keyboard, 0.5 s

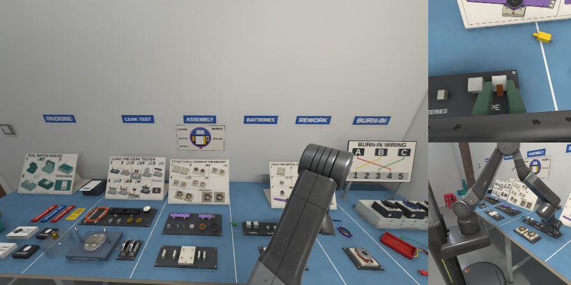R 444 696 568, 2 78 63, 100 0 -3, 21. Base. Camera 742, 0 35 94, 100 0 0

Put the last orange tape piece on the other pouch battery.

> x15
